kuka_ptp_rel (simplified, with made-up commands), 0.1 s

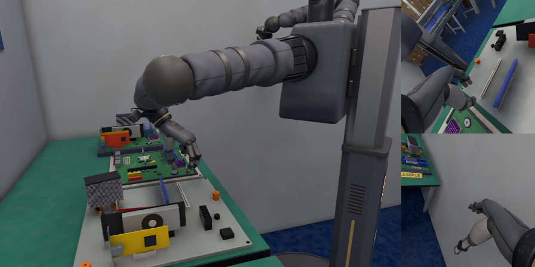R joints 3 127 1 122 101 -44 39, 461 -353 293, 0 0 -100, 100 0 0, 96, tips 15 -12 123, 21 106 124, 4 106 125, -13 107 122, -28 104 102. L joints 77 77 -93 113 111 -97 -125, 309 355 63, 0 0 -100, 94 34 0, 32, tips 15 -23 124, 23 -70 126, 6 -71 125, -10 -40 66, -21 -39 59. Torso joints 665. Base. Camera -202 921 388, 59 -76 -29, -80 -60 -3

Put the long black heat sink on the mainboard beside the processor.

R: PTP_REL {A1 0.06, A2 -0.01, A3 -0.03, A4 0.03, A5 0.00, A6 -0.01, A7 0.00}
L: PTP_REL {A1 -0.36, A2 2.72, A3 0.10, A4 1.24, A5 0.02, A6 0.67, A7 0.20}
L: GRIP(14.3)
L: SET_thumb({thumb_x 1.1, thumb_y -10.9, thumb_z -3.0})
L: SET_index({index_x 0.0, index_y 6.2, index_z -1.0})
L: SET_middle({middle_x 0.0, middle_y 5.8, middle_z -2.0})
L: SET_ring({ring_x 0.0, ring_y -1.0, ring_z -1.9})
L: SET_little({little_x -0.4, little_y 0.0, little_z -2.0})
